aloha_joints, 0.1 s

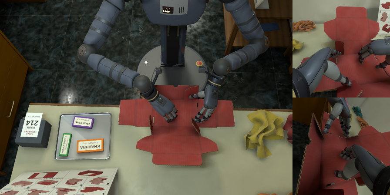R joints 60 31 -68 99 66 -61 -1, 527 -19 17, 0 0 -100, 48 88 1, 51, tips 14 13 124, 21 80 125, 4 79 125, -12 80 122, -28 82 109. L joints 20 37 -31 123 28 -67 73, 515 108 39, 14 -60 -79, -97 -23 0, 96, tips 15 10 124, 21 -104 125, 4 -106 126, -12 -107 122, -28 -105 102. Torso joints 615. Base. Camera 1015 6 1218, -42 -9 -90, -7 100 -7
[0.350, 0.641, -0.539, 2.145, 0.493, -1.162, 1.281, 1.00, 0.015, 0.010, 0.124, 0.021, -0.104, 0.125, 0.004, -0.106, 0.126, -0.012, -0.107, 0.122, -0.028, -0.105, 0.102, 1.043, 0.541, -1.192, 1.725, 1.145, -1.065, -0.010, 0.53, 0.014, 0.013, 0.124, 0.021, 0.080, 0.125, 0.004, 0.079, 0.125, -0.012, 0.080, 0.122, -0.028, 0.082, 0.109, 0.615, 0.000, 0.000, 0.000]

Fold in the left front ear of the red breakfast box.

[0.341, 0.640, -0.539, 2.151, 0.486, -1.164, 1.288, 1.00, 0.018, 0.012, 0.123, 0.021, -0.106, 0.124, 0.004, -0.107, 0.126, -0.012, -0.107, 0.122, -0.028, -0.105, 0.102, 1.027, 0.540, -1.201, 1.708, 1.138, -1.050, -0.022, 0.38, 0.014, 0.018, 0.124, 0.021, 0.077, 0.126, 0.004, 0.080, 0.125, -0.012, 0.080, 0.122, -0.028, 0.082, 0.109, 0.614, 0.000, 0.000, 0.000]
